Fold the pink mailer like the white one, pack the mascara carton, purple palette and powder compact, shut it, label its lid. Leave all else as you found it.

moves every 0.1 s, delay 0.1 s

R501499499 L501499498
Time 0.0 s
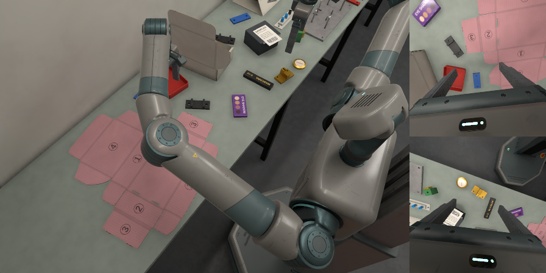C560 R588708482500600500453500412128e671658480 L467718426500600500453500412128e477662342

B496502506
B488506521
B478510539
L500497495 B471513548
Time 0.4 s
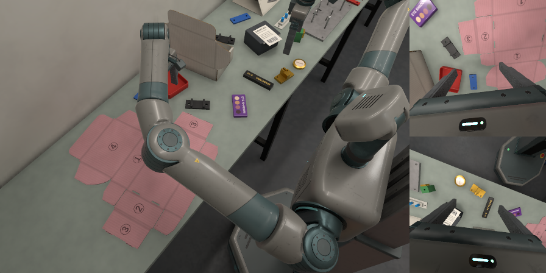C560 R582708477500600499458499409128e666658480 L465718414500600499458499409128e480662330

B472513546
B480510533
B492504515
R498503504
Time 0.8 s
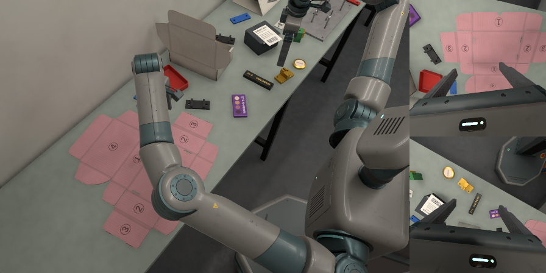C560 R575707464500600500467500406128e657658477 L464717390500600501467500406128e487662310

hold
hold
hold
hold
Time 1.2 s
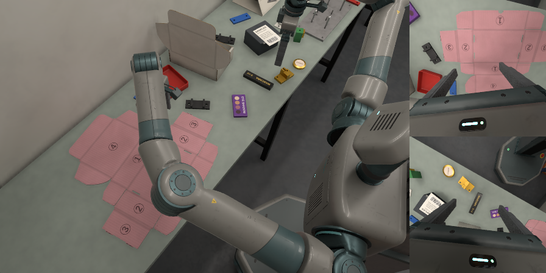C560 R574708466500600500467500406128e656658477 L463718392500600500467500406128e486662311

hold
hold
hold
hold
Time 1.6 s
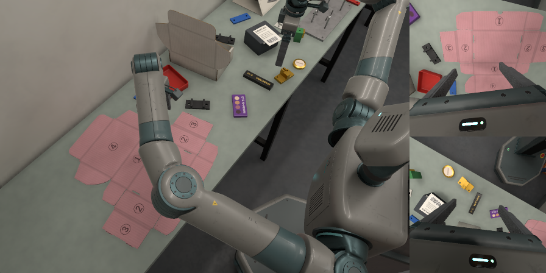C560 R574708466500600500467500406128e657658477 L463718392500600500467500406128e486662311

hold
hold
hold
R501501499
R501502499499500501500
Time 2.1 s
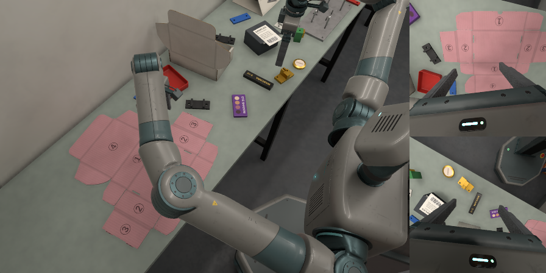C560 R574708466500600500467500406128e657658477 L464718392500600500467500406128e486662311

R502504498498501501500
R502505498498501501500
R502507497498501502500e503513504
R501508497497500502500e502515505
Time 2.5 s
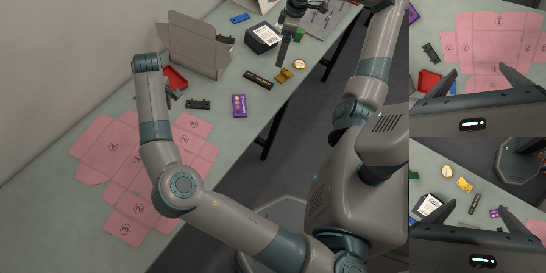C560 R575710466499600497466497406128e658662479 L464718392500600500467500406128e486662311

R501510496496500503500e503518505
R500512495496500502500e502519506
R499513494495500503500
R497514492495500503500
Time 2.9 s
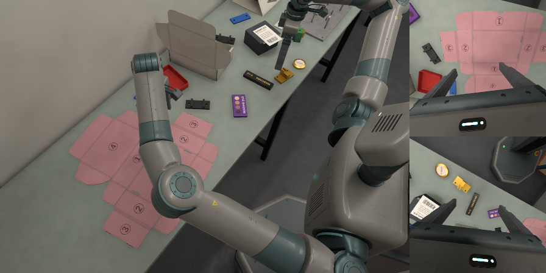C560 R574714465495600492466491406128e659669480 L464718392500600500467500406128e486662311

R495515491495499503500e497528509
R494516489495498503500e493531510
R492516487494498503500e492532510
R489516484494497504500e488533510
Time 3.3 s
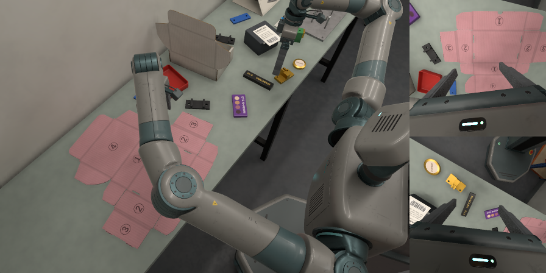C560 R572720461492599485468483407128e658679484 L464718392500600500467500406128e486662311

R487516482494496504500e484533510
R485515480495495504500e480534511
R483514478495494503500e475534511
R480512475495493503500e471533511
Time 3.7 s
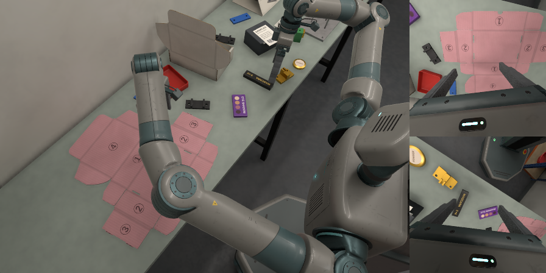C560 R567726455488597478475475406128e652690487 L464718392500600500467500406128e486662311

R479511473496493503500e467529510 Le501501503
R477508471497492503500e465526510
R477506469498491503500e461521508 Le501500503
R476505467498489503500e457516507
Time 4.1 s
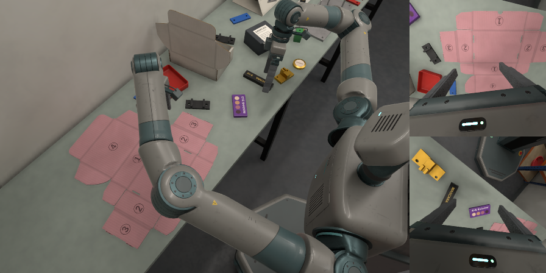C560 R558730445487595472485471406128e640700490 L464718392500600500467500406128e486662310

R477503467499489503500e459512506
R478500467501489503500e455507504
R479498466502489503500e455502503
R480497466503489503500e454497501
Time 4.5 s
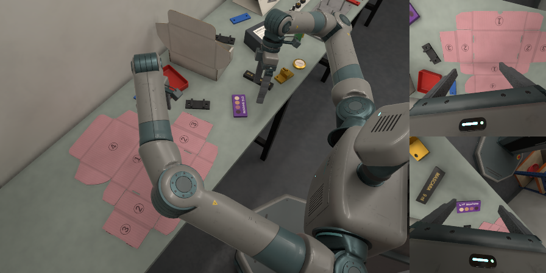C560 R550730434488595471499471404128e624703492 L463718392500600500467500406128e486662311

R481496467504488502500e453494500
R483495468505488502500e453489498
R485494470506489502500e454485496
R487493471507490502500e458480494 Le500502503
